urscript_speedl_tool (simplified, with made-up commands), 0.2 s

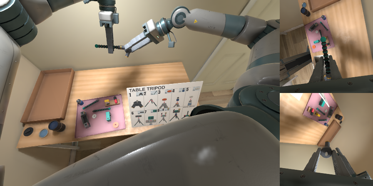R -51 389 481, -82 57 -2, -49 -72 -49, 40. L -149 392 474, -9 95 -30, -4 30 95, 18. Base. Camera 1611, 0 87 49, 100 0 0

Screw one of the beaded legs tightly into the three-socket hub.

right: speedl(in_tool([0.000, 0.000, 0.000, 0.00, 0.00, 0.00]), a=5)
right: rq_move(193)
left: speedl(in_tool([0.002, 0.006, -0.001, 0.00, 0.00, 0.00]), a=5)
left: rq_move(219)
set_base([0.000, 0.000, 0.00])
